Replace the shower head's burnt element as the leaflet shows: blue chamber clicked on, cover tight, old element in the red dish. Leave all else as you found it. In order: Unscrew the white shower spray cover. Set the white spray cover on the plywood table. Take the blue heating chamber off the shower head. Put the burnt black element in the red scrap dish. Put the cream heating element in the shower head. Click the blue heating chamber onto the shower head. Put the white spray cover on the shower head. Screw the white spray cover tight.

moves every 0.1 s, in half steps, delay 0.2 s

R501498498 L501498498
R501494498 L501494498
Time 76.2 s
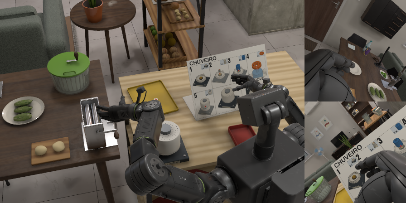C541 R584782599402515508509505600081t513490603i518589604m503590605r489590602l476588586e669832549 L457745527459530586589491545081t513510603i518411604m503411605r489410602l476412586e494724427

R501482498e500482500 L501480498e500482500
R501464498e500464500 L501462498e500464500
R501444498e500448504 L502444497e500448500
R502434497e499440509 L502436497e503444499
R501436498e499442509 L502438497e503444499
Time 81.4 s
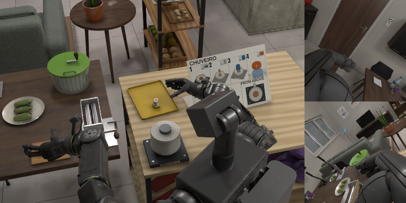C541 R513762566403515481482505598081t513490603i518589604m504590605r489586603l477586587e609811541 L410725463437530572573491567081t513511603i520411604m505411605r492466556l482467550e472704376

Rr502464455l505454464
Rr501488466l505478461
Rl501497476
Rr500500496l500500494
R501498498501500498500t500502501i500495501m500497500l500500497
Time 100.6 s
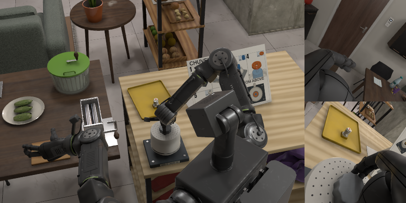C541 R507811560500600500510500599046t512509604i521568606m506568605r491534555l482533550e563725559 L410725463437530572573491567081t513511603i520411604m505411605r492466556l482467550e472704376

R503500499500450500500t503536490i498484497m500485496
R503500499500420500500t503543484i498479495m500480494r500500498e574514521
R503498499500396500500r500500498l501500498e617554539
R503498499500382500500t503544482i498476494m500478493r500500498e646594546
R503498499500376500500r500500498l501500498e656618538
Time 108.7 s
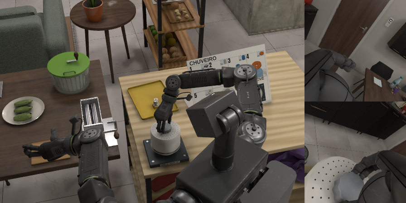C541 R507810560499600501462501407043t515512605i521568605m505568605r491534548l482535543e584753569 L410725463437530572573491567081t513511603i520411604m505411605r492466556l482467550e472704376

R502494497499484497500
hold
R502496497
hold
Rt502538487r500501499
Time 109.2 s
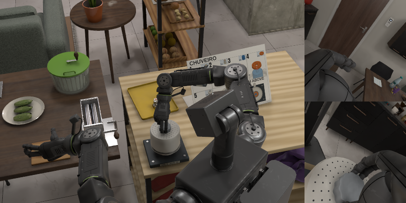C541 R507809560500600500483500401043t512512605i521568605m505568605r492535547l482535543e579752569 L410725463437530572573491567081t513511603i520411604m505411605r492466556l482467550e472704376

R501498498
R501494498e496494500
R501484498e497482498
R501470498500504500500e502474497
R501458498500516500500t504537487i497481496m500479493e512468496
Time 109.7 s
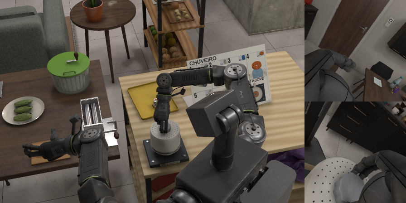C541 R507808560500600500483500401043t511512605i521568605m505568605r492536547l482535542e579751569 L410725463437530572573491567081t513511603i520411604m505411605r492466556l482467550e472704376

R502448497500528500500
R502444497500540500500
R503442499500546500500
R503442502500548500500
R504444505500548500500t505539486
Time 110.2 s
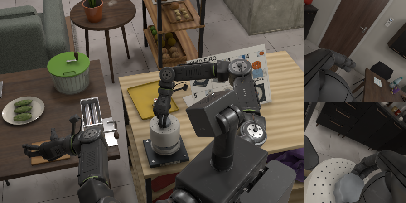C541 R507798559500600500464500407043t511512604i520567605m505568605r492536547l482535542e585745568 L410725463437530572573491567081t513511603i520411604m505411605r492466556l482467550e472704376

R505452510500548500500
R508462517499550502500
R511472524499550502500
R514482530499550502500
R515490536500548500500
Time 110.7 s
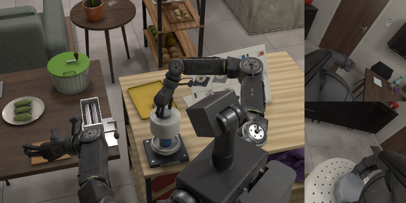C541 R508789562500600500433500426043t511512605i520567605m505568605r492536547l482535542e594743567 L410725463437530572573491567081t513511603i520411604m505411605r492466556l482467550e472704376

R517494540500548500500
R516496541502550501500
R518498542502550501500e534504491
R518498542502550501500e533500490
R518500542500548500500
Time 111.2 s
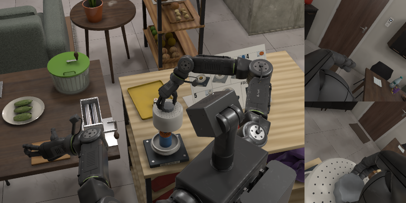C541 R511788571500600500411500455043t511512605i520567605m505568605r492536547l482535542e603745565 L410725464437530572573491567081t513511603i520411604m505411605r492466556l482467550e472704376

R516502541500548500500
R516506541500550500500
R516508541500550500500
R517510540502550501500
R517510537502548501500
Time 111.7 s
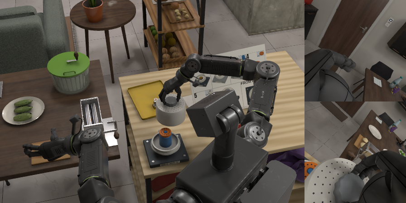C541 R515789580500600499401500490043t511512605i520567605m505568605r492536547l482535542e608746563 L410725464437530572573491567081t513511603i520411604m505411605r492466556l482467550e472704376

R515514536502548501500
R515516536500548500500
R513518535501550498500
R513518535501550498500
R513520535503550499500
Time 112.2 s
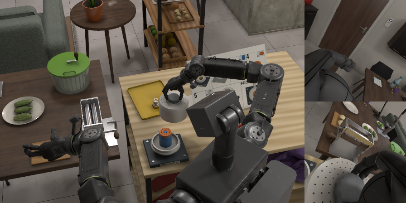C541 R518793589500600499403500525043t511512605i520567605m505568605r492536547l482535542e612748562 L410725464437530572573491567081t513511603i520411604m505411605r492466556l482467550e472704376

R515522533502550501500
R515524533502550501500
R514524530500548500500
R512526526500548500500
R511526524500548500500
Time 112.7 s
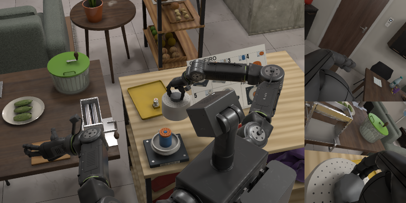C541 R521798596500600500419500558043t511512605i520567605m505568605r492536547l482535542e612749562 L410725464437530572573491567081t513511603i520411604m505411605r492466556l482467550e472704376

R509534523503546499500
R510558525503534499500t506539486i498481496
R511582524e485524509
R508598517500508500500e485530509
R506598509500502500500
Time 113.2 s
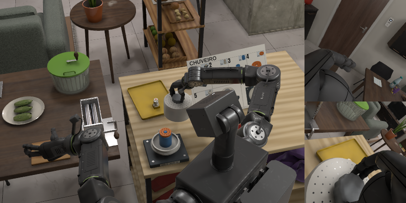C541 R522808602500600500439500579043t513512605i520567605m505568605r492536547l482535542e609751564 L410725463437530572573491567081t513511603i520411604m505411605r492466556l482467550e472704376

R503586499
R502568497
R500544496
R501526498t502539486i497480496m500479494
R501510498
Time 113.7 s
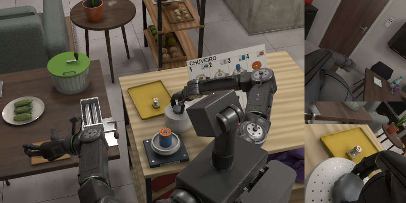C541 R523825603500600500439500579043t514512605i520567605m505568605r492536547l482535542e606756565 L410725464437530572573491567081t513511603i520411604m505411605r492466556l482467550e472704376

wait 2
Rt502535489i498482496m500481494
Rt501517497i499492499m500491498
R501498498500498500500t500499500i500501500m500500501
R501496498m500501500
R501482498t500499500i500502500m500502500
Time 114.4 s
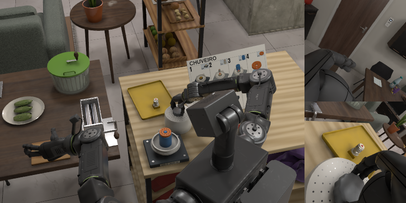C541 R523827603500600500439500579045t513510605i520568605m504568606r492536547l482535542e606756565 L410725463437530572573491567081t513511603i520411604m505411605r492466556l482467550e472704376

R500464496t500499500i500502500m500502500
R498438489500502500500t500497500i500504500m500504500
R497424479499502502500t500491500i500509500m500509500r500500503l500499501
R494426468492504512500t500493500i500506500m501506500r500499503l500499504
R494440458483504523500t500497500i500502500m501502500r500498506
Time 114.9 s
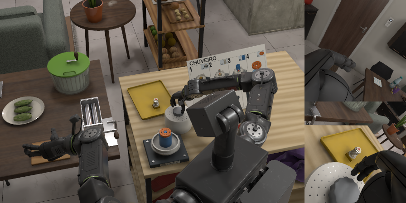C541 R523819602500600500439500579056t513505605i520574606m505574606r492536547l482535543e608755565 L410725464437530572573491567081t513511603i520411604m505411605r492466556l482467550e472704376

R491450447477504533500i500498500m501498500r500499504l500499505
R488454438473504535500t500502500r500500503
R485454431472504537500r500500503l501499503
R484452428473504535500r500500502
R485452426475504536500
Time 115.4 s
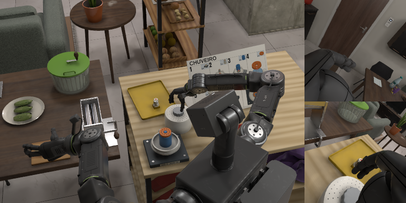C541 R520807591479597486442500581060t513503605i520575606m506575606r492534553l482533549e616755561 L410725464437530572573491567081t513511603i520411604m505411605r492466556l482467550e472704376

R485452426474504538500r500500501
R486454425474504538500
R485454426474502538500
R484454425474502538500
R485456426475502536500
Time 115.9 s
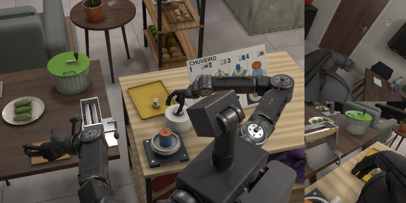C541 R516797575455584470444500583059t513503605i520575606m506575606r492534555l482532550e624758557 L410725463437530572573491567081t513511603i520411604m505411605r492466556l482467550e472704376

R488462438480504532500
R491470451485502524500
R495482471490502515500
hold
hold
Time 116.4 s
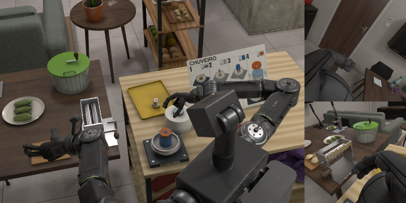C541 R513789563438568461446500584059t513503605i520575606m506575606r492534555l482532550e628759554 L410725463437530572573491567081t513511603i520411604m505411605r492466556l482467550e472704376

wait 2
L500500496501500498500
L496506491509500494500
L491516480522498481500e497518479
L486530470539496465500e497530465
L483544460558492450500e494546451
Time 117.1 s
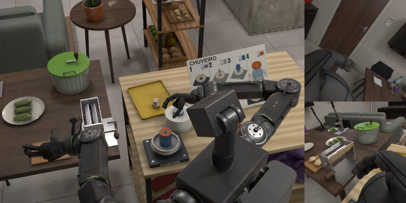C541 R513789563437567460446500584059t513503605i520575606m506575606r492534555l482532550e628759554 L410726463438529573573488567081t513511603i520411604m505411605r492466556l482467550e471705375

L484556459581492433500e489566439
L488566466602490415500e483586430
L496570483621490399500e478608431
L507564507639490382500e469626440
L517552532653492368500e461648454
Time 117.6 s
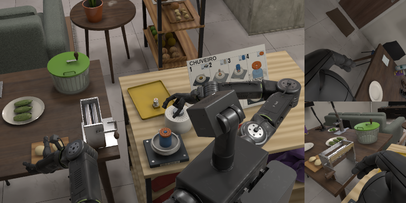C541 R512789563437567460446500584059t513503605i520575606m506575606r492534555l482532550e628759554 L406736456444514582550427547081t513511603i520411604m506411605r492466556l482467550e469720362

L524530558662494350500e450664475
L528506582667500331500e437672505
L527482603663508315500e426676541
L527466622656518301500e418668583
L528460641639528290500e416648617
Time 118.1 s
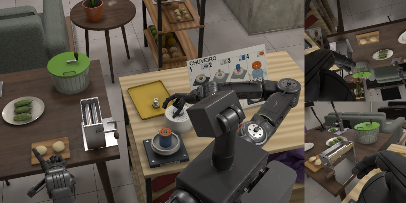C541 R512789562437567460446500584059t513503605i520575606m506575606r492534555l482532550e628759554 L410743466435483574455430444081t513511603i520411604m506411605r492466556l482467550e458753358

L538460667617540283500
L560470692592552281500
L591482715565560287500e431556705
L630500728534564299500e448522718
L672520729504562315500e467488719
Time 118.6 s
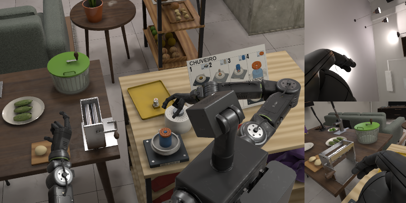C541 R512789563437567460446500584059t513503605i520575606m506575606r492534555l482532550e628760554 L417737499449515585460583462081t513511603i520411604m506411605r492466556l482467550e441776389

L708540714476556337500e487456710
L732560684454546361500e507436697
L737578645437536386500e523420676
L728592603430524413500e535412653
L703598565428512435500e541416628
